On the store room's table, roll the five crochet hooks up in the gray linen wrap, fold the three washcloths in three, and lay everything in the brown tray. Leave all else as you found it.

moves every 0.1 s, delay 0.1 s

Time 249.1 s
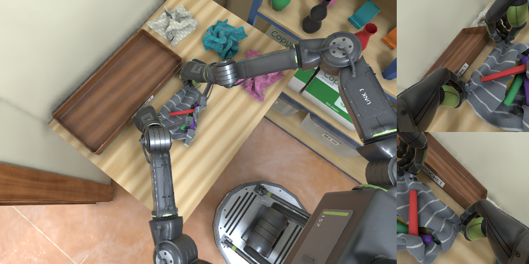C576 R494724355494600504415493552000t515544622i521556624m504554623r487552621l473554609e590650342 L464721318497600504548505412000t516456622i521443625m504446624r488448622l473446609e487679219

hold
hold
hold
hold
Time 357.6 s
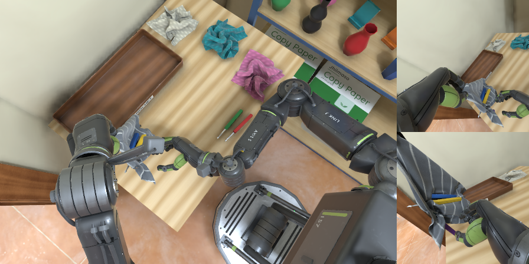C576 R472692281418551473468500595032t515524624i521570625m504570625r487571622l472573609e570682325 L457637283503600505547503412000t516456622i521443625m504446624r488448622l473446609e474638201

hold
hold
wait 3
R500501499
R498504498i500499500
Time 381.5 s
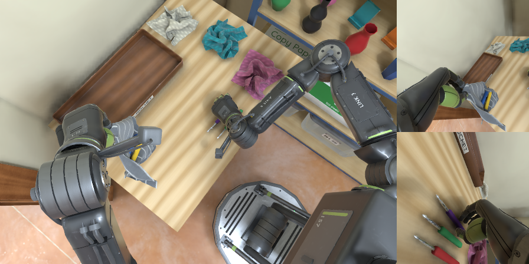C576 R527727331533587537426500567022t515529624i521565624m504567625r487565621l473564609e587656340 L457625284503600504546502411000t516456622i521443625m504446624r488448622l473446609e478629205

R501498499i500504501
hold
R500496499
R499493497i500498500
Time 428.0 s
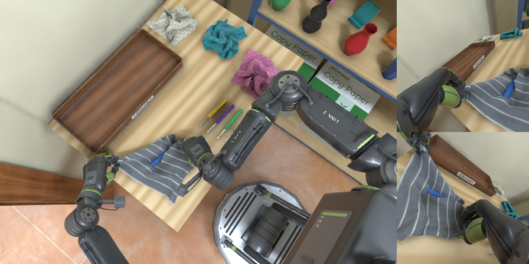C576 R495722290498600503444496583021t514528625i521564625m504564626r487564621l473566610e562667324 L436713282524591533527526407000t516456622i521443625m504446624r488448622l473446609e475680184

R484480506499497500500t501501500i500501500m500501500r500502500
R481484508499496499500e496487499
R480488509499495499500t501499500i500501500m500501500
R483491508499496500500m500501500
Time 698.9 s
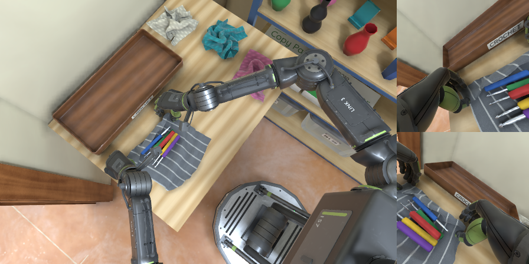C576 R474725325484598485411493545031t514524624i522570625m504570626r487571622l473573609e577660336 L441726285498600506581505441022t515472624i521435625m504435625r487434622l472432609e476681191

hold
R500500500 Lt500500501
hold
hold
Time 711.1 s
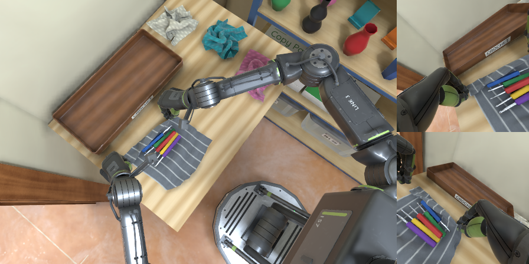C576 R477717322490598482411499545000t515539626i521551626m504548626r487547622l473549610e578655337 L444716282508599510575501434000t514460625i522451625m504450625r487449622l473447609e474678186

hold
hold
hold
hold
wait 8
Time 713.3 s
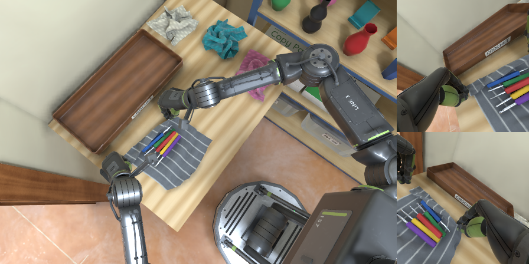C576 R477717322490598482411499545000t515539626i521551626m504548626r487547622l473549610e578655337 L444716282508599510575501434000t514460624i521451625m504450625r487449622l473447609e474678186

hold
hold
hold
hold
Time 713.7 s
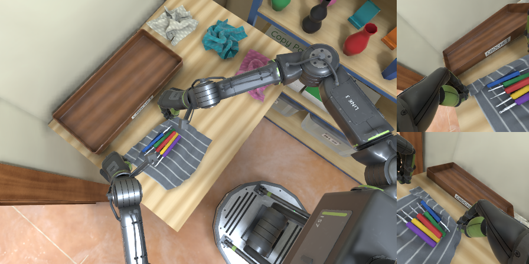C576 R477717322490598482411499545000t515539626i521551626m504548626r487547622l473549610e578655337 L444716282508599510575501434000t514460624i521451625m504450625r487449622l473447609e474678186

hold
hold
hold
hold
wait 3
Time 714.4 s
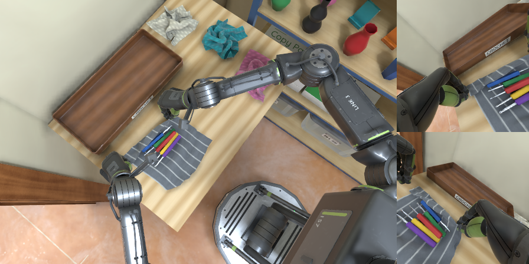C576 R477717322490598482411499545000t515539626i521552626m504548626r487547622l473549610e578655337 L444716282508599510575501434000t514460624i521451625m504450625r487449622l473447609e474678186

hold
hold
hold
hold
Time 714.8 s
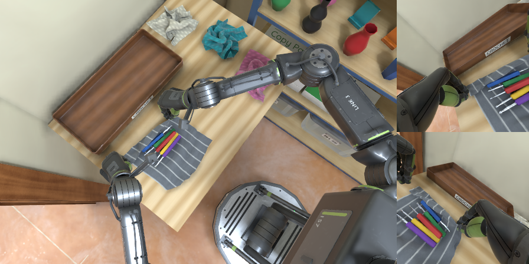C576 R477717323490598482411499545000t515539626i521552626m504548626r487547622l473549610e578655337 L444716282508599510575501434000t514460624i521451625m504450625r487449622l473447609e474678186

Li501498500
hold
hold
Li500498500
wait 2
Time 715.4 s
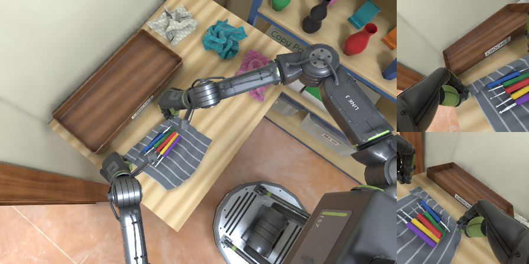C576 R477717322490598482411499545000t515539626i521552626m504548626r487547622l473549610e578655337 L444716282508599510575501434000t514460624i522451625m504450625r487449622l473447609e474678186

hold
hold
hold
hold
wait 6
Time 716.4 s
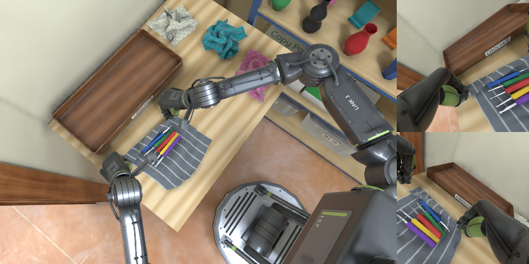C576 R477717322490598482411499545000t515539626i521551626m504548626r487547622l473549610e578655337 L444716282508599510575501434000t514460624i522451625m504450625r487449622l473447609e474678186

hold
hold
hold
hold
hold
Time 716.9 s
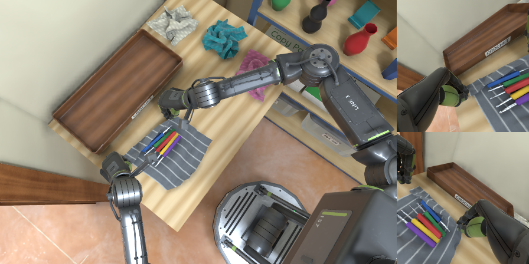C576 R477717322490598482411499545000t515539626i521551626m504548626r487547622l473549610e578655337 L444716282508599510575501434000t514460624i522451625m504450625r487449622l473447609e474678186

hold
hold
hold
hold
hold
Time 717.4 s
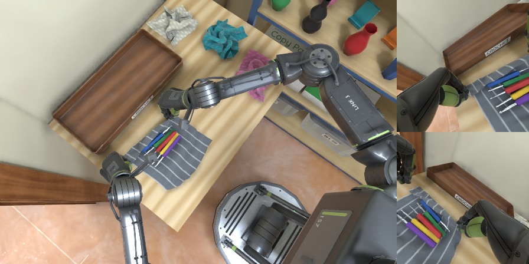C576 R477717322490598482411499545000t515539626i521551626m504548626r487547622l473549610e578655337 L444716282508599510575501434000t514460624i522451625m504450625r487449622l473447609e474678186

hold
hold
hold
hold
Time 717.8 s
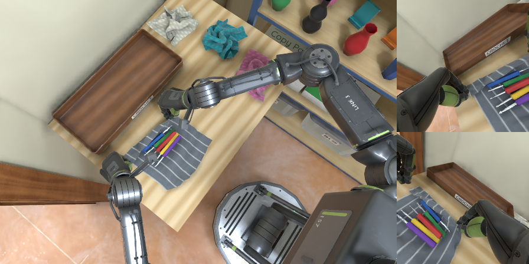C576 R477717322490598482411499545000t515539626i521551626m504548626r487547622l473549610e578655337 L444716282508599510575501434000t514460624i522451625m504450625r487449622l473447609e474678186

hold
hold
hold
hold
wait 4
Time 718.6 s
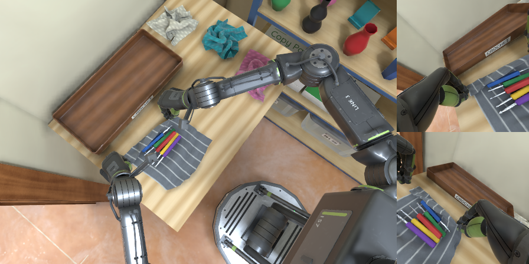C576 R477717322490598482411499545000t515539626i521551626m504548626r487547622l473549610e578655337 L444716282508599510575501434000t514460624i522451625m504450625r487449622l473447609e474678186

L501498500500503500500
L500498501500506501500t500499499i501497500m500499500r500499500l499499500
L500498501500508501500t500503499i501493501m500496500r500496500l499496500
L500499502500510501500t500505500i501491501m500494501r500494500l500495500
L500498502500512501500t501507500i501493500m500492501r500492500l500494500
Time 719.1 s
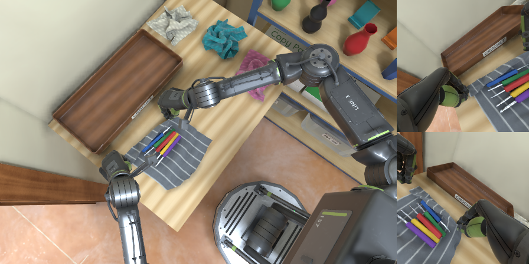C576 R477717323490598482411499545000t515539626i521551626m504548626r487547622l473549610e578655337 L443715283507599509570501428000t514460624i522450625m504449625r487448622l472446609e474677186

L500498503499513501500t501505500i500491500r500495500l500495500
L500498503499514502500t501505500i500490500m500495500r500495500l500495500
L501499503500515502500t500504500i499492500m500495500r500496500l500495500
L501499503500516502500t500503500r500496500l500496500
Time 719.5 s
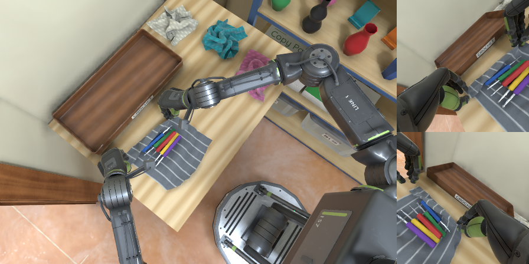C576 R477717322490598482411499545000t515539626i521551626m504548626r487547622l473549610e578655337 L443715284507600507555502416011t514467624i522441626m504441626r487441622l472439609e474676187

L501499504500517502500t500503500i499497499m500496500r500496500l500496500
L501498504500517502500
L500498503500517503500m500497500r500497500l500497500
L501499504500518503500
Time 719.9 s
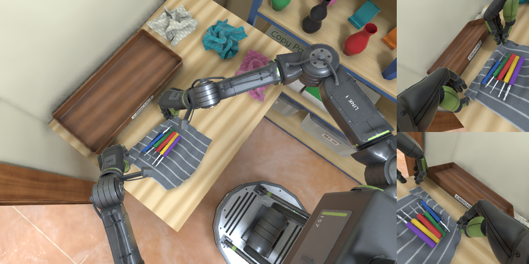C576 R477717322490598482411499545000t515539626i521551626m504548626r487547622l473549610e578655337 L443715286505600505533503406020t514471624i521435625m504436626r487436622l472434609e474676189

L502500504501519503500t501502500i500499500m500498500r500498500l500498500
L502501503501519503500i500499500
L502502503500518503500t500502501i500498500m500498500r500498500l500498500
L502502504500518503500
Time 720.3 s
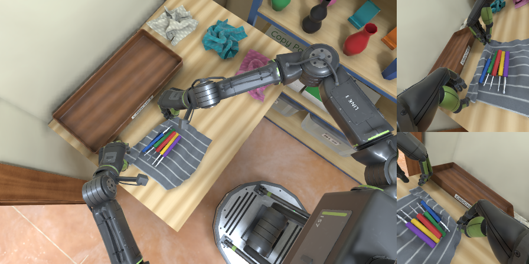C576 R477717323490598482411499545000t515539626i521551626m504548626r487547622l473549610e578655337 L443716288502600505503505400024t515473624i521434625m504434626r487433622l472431609e475675195

L503502504501518504500t500502500i500498500m500498500l500498500
L502503503501517504500
L502504503501517503500r500499500
L503506503501516503500t500501500i500499500l500499500
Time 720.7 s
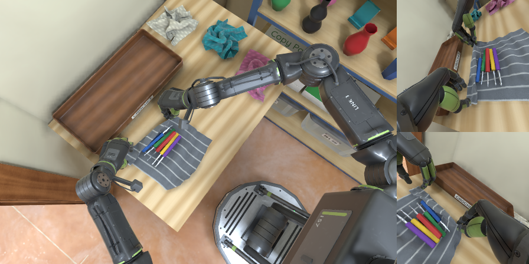C576 R477717323490598482411499545000t515539626i521551626m504548626r487547622l473549610e578655337 L443718289498600505477505403028t515474624i521432625m504432626r487432622l472430609e477674202

L503508502501515503500
L502510501500510502500
L501511500500505501500
L501510499
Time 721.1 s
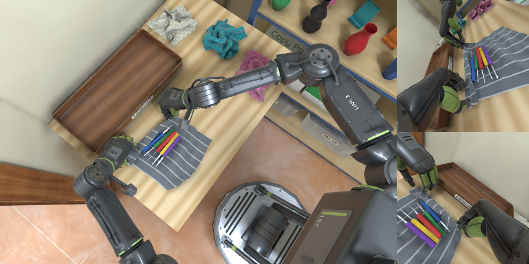C576 R477717323490598482411499545000t515539626i521551626m504548626r487547622l473549610e578655337 L444722291496600507459504409029t515475624i521431625m504432626r487431622l472429609e479674208

L501509498
L501508499
L501507499
hold
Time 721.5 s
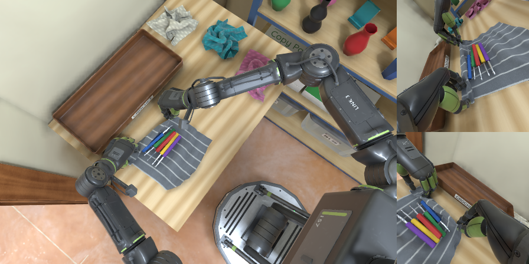C576 R477717322490598482411499545000t515539626i521551626m504548626r487547622l473549610e578655337 L443726291496600507459504409029t515475624i521431625m504432626r487431622l472429609e480675209

hold
hold
hold
hold
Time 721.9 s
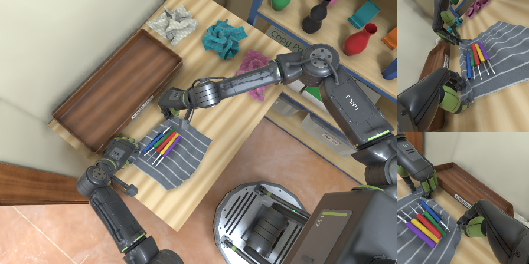C576 R477717323490598482411499545000t515539626i521552626m504548626r487547622l473549610e578655337 L443726291495600507459504409029t515475624i521431625m504432626r487431622l472429609e480675209

hold
hold
Lt501500500
hold
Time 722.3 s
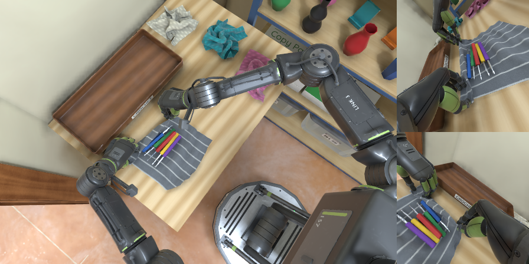C576 R477717323490598482411499545000t515539626i521551626m504548626r487547622l473549610e578655337 L443726291495600507459504409029t515475624i521431625m504432626r487431622l472429609e480675209

hold
hold
hold
hold
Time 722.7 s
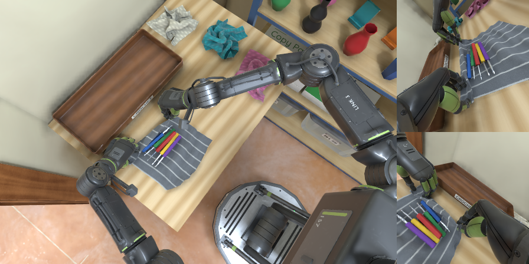C576 R477717323490598482411499545000t515539626i521551626m504548626r487547622l473549610e578655337 L443726291495600507459504409029t515475624i521431625m504432626r487431622l472429609e480675209

hold
hold
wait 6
Lt501499501
hold
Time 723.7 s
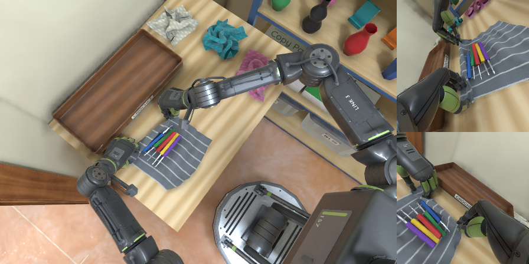C576 R477717323490598482411499545000t515539626i521551626m504548626r487547622l473549610e578655337 L443726291495600507459504409029t515475625i521431625m504432626r487431622l472429609e480675209

hold
hold
Lt501500500
Lt501500499
hold
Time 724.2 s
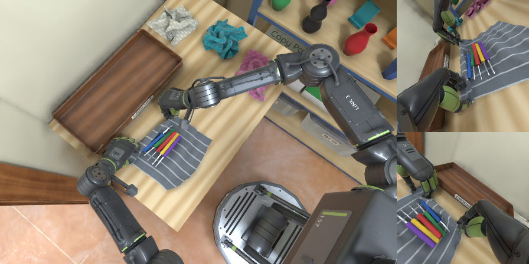C576 R477717323490598482411499545000t515539626i521551626m504548626r487547622l473549610e578655337 L443726291495600507459504409029t515475625i521431625m504432626r487431622l472429609e480675209

hold
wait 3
Lt500499500
hold
hold
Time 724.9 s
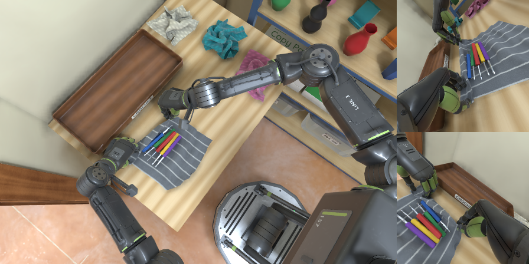C576 R477717322490598482411499545000t515539626i521551626m504548626r487547622l473549610e578655337 L443727291495600507459504409029t515475624i521431625m504432626r487431622l472429609e480675209

hold
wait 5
Lt501500501
hold
hold
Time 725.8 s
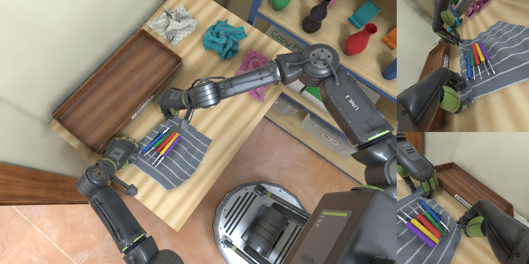C576 R477717323490598482411499545000t515539626i521551626m504548626r487547622l473549610e578655337 L443726291495600507459504409029t515475624i521431625m504432626r487431622l472429609e480675209

hold
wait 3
Lt500500499
hold
hold
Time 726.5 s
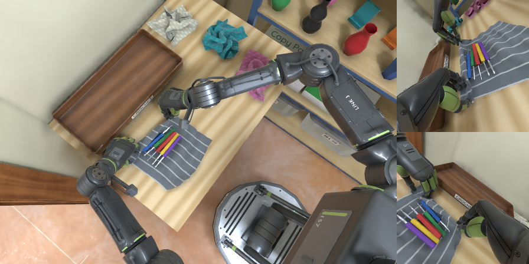C576 R477717323490598482411499545000t515539626i521551626m504548626r487547622l473549610e578655337 L443726291495600507459504409029t515475625i521431625m504432626r487431622l472429609e480675209

hold
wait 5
Lt501500501
hold
hold
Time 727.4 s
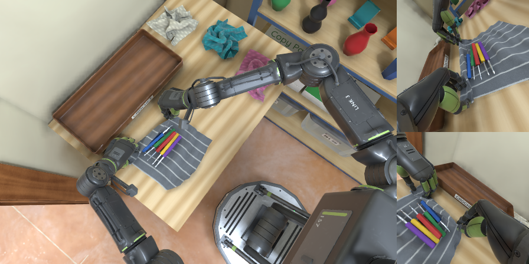C576 R477717323490598482411499545000t515539626i521551626m504548626r487547622l473549610e578655337 L443726291495600507459504409029t515475625i521431625m504432626r487431622l472429609e480675209

hold
hold
hold
hold
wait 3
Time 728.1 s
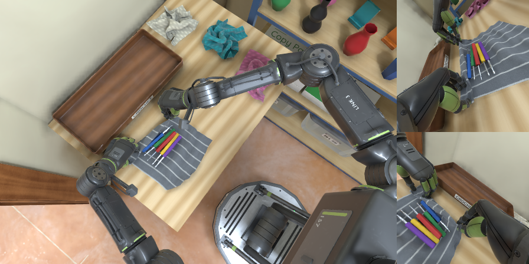C576 R477717323490598482411499545000t515539626i521551626m504548626r487547622l473549610e578655337 L443726291495600507459504409029t515475625i521431625m504432626r487431622l472429609e480675209

hold
hold
Lt500500499
hold
hold
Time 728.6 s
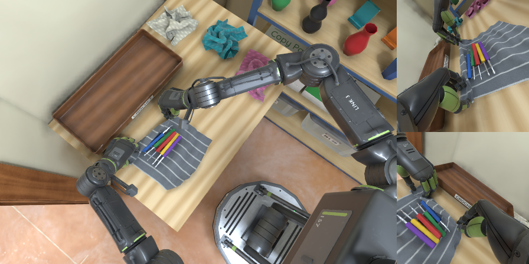C576 R477717323490598482411499545000t515539626i521551626m504548626r487547622l473549610e578655337 L443727291495600507459504409029t515475624i521431625m504432626r487431622l472429609e480675209

hold
hold
hold
Lt501500501
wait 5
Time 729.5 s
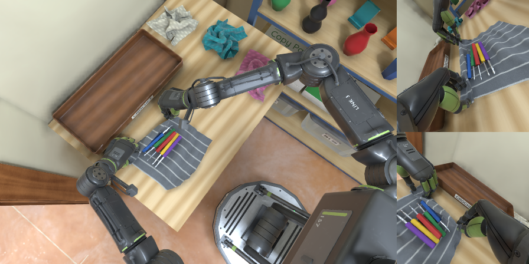C576 R477717323490598482411499545000t515539626i521551626m504548626r487547622l473549610e578655337 L443726291495600507459504409029t515475625i521431625m504432626r487431622l472429609e480675209

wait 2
L502501500t500498500i500501500m500501500r500506500l500506500
Lt500493498i500503499m500503499
L502501501t501487497i500506499m500504499
L503501501501500500500t501485496i500507498m500504498r500502500l500503500
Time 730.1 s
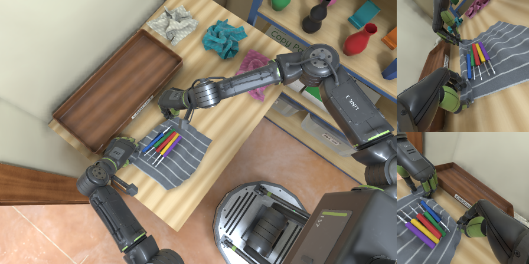C576 R477717323490598482411499545000t515539626i521551626m504548626r487547622l473549610e578655337 L444727291495600507459504409024t515472624i521433625m504433625r487436622l472434609e480675210

L503500502
L502499501i500504499m500503499r500502500l500502500
L502498501501500499500
L503498501t500498500r500502500
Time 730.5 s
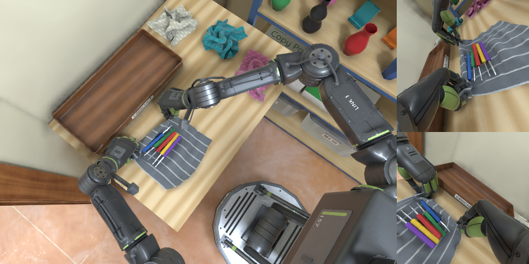C576 R477717323490598482411499545000t515539626i521551626m504548626r487547622l473549610e578655337 L444727292496600508459505409007t516460621i521439623m504437624r487438622l472436609e481676210

L503499501501500500500i500502500m500501500r500502500l501502500
L502499501501500500500t500498500
L502498501t500498500i500502500m500502501r500502500
L502498501501500500500t500498500i500502500l500502500
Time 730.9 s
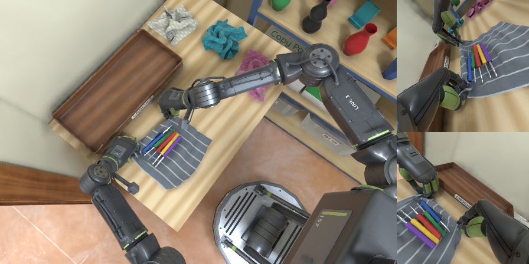C576 R477717323490598482411499545000t515539626i521551626m504548626r487547622l473549610e578655337 L445727293497600509459507409003t516458621i521441623m504439624r487440622l473438609e481676211

L502499500t500498500m500502500r500502500
Lt501497500i499503500m500502500r500502500l500502500
Lt501496499m500503499r500502500l500502500
Lr500502500l500502500
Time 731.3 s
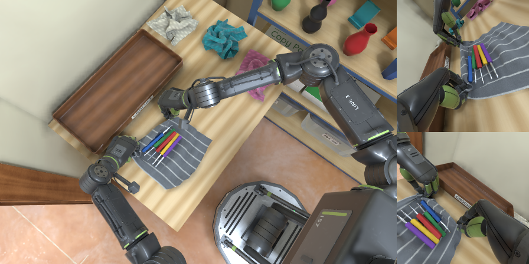C576 R477717323490598482411499545000t515539626i521551626m504548626r487547622l473549610e578655337 L445727294497599510459507409000t516457621i521442624m504441624r487443622l473441609e481676211

Lt501495499i500504499m501503500r500502500l500502500
L501499499l500502500
Li500505499r500502500
Lt501494498m500503499r500502500l500502500
Li500506499
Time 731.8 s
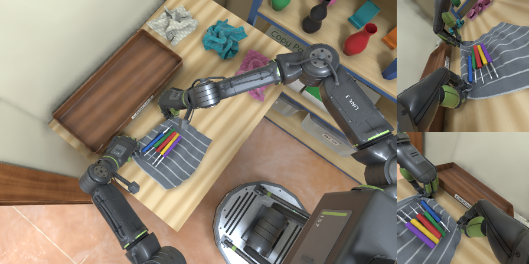C576 R477717323490598482411499545000t515539626i521551626m504548626r487547622l473549610e578655337 L445727294497599510459507409000t516457622i521442624m505443625r487445622l473443609e481676211

Li500506498m500503499r500502500l500502500
Lt501493497m500503499
hold
hold
Lm500503499
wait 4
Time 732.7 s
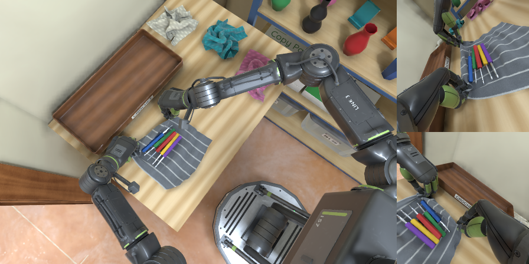C576 R477717323490598482411499545000t515539626i521551626m504548626r487547622l473549610e578655337 L445727294497599510459507409000t516457622i521443625m504444625r487447622l472445609e481676211

hold
hold
hold
hold
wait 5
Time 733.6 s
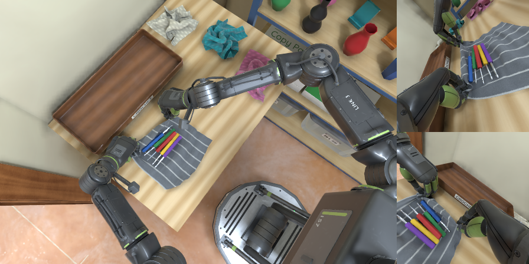C576 R477717323490598482411499545000t515539626i521551626m504548626r487547622l473549610e578655337 L445727294497599510459507409000t516457622i521443625m504444625r487447622l472445609e481676211

hold
hold
hold
hold
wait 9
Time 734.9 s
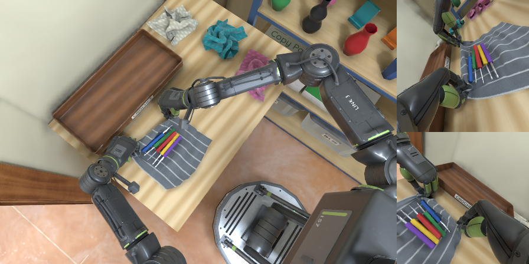C576 R477717323490598482411499545000t515539626i521551626m504548626r487547622l473549610e578655337 L445727294497599510459507409000t516457622i521443625m504444625r487447622l472445609e481676211

hold
hold
hold
hold
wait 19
